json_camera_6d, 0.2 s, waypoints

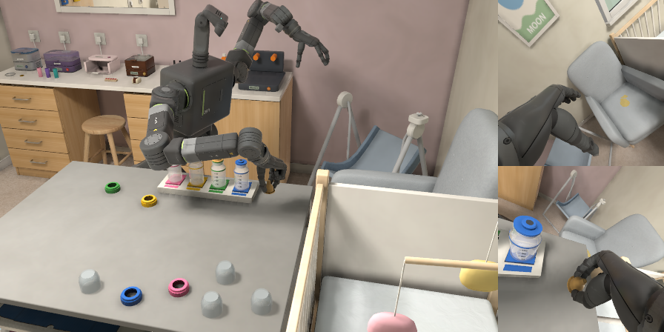R 65 64 1458, 2 89 46, 66 -36 66, 23, tips 14 25 125, 25 62 126, 7 64 125, -10 40 59, -21 40 54. L 256 -418 1826, 18 90 41, -91 -1 41, 96, tips 15 12 123, 21 -106 124, 4 -106 125, -13 -107 122, -28 -104 102. Base. Camera 848, -2 -88 -47
{"right": {"position": [0.065, 0.064, 1.458], "rotation": [-0.748, -0.294, 0.596, 0.664, -0.358, 0.657], "gripper": 0.023, "thumb": [0.014, 0.025, 0.125], "index": [0.025, 0.062, 0.126], "middle": [0.007, 0.064, 0.125], "ring": [-0.010, 0.040, 0.059], "little": [-0.021, 0.040, 0.054]}, "left": {"position": [0.256, -0.418, 1.826], "rotation": [-0.372, 0.445, -0.814, -0.911, -0.007, 0.412], "gripper": 0.096, "thumb": [0.015, 0.012, 0.123], "index": [0.021, -0.106, 0.124], "middle": [0.004, -0.106, 0.125], "ring": [-0.013, -0.107, 0.122], "little": [-0.028, -0.104, 0.102]}, "base": [0.000, 0.000, 0.000]}

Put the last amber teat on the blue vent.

{"right": {"position": [0.033, 0.013, 1.472], "rotation": [-0.748, -0.300, 0.592, 0.663, -0.362, 0.655], "gripper": 0.009, "thumb": [0.016, 0.038, 0.122], "index": [0.023, 0.055, 0.124], "middle": [0.006, 0.060, 0.124], "ring": [-0.010, 0.041, 0.057], "little": [-0.021, 0.040, 0.053]}, "left": {"position": [0.256, -0.418, 1.827], "rotation": [-0.372, 0.445, -0.815, -0.911, -0.006, 0.412], "gripper": 0.096, "thumb": [0.015, 0.012, 0.123], "index": [0.021, -0.106, 0.124], "middle": [0.004, -0.106, 0.125], "ring": [-0.013, -0.107, 0.122], "little": [-0.028, -0.104, 0.102]}, "base": [0.000, 0.000, 0.000]}
